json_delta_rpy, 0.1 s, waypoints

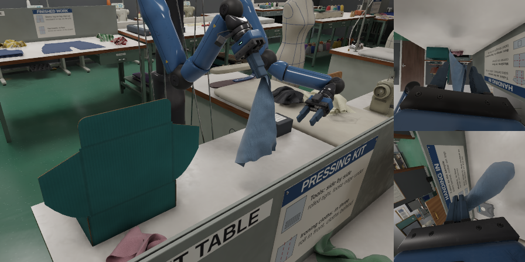R 563 -96 465, 67 1 -74, -74 -1 -67, 2. L 548 234 216, 8 -88 -47, 99 1 14, 50. Base. Camera 1158 -789 724, -70 54 -46, 60 80 3

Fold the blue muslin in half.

{"right": {"position": {"x": 0.1, "y": -0.2, "z": 0.1}, "rotation": {"roll": 0.0, "pitch": -0.1, "yaw": 0.0}, "grip": 0.00}, "left": {"position": {"x": -0.2, "y": 0.1, "z": 0.6}}, "base": {"forward": 0.0, "left": -0.1, "turn_left": 0.0}}
